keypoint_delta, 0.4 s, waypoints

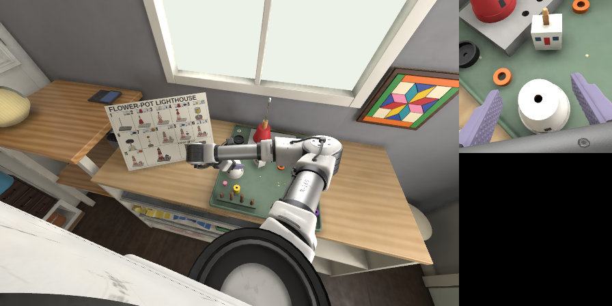R 23 596 446, 58 69 42, 59 -1 -81, 79. Base. Camera 696, 0 78 63, 100 0 0

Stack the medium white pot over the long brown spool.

R500531500499501499499501499
